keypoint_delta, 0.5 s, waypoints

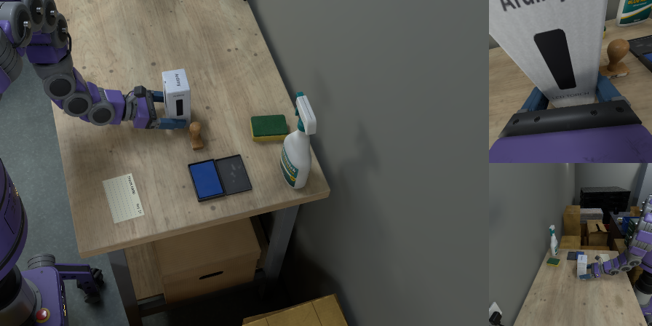R -98 1313 996, 91 35 24, 26 0 -97, 78. Base. Camera 1347, 5 84 54, 100 -6 0

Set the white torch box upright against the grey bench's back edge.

R500480500501501494499499506
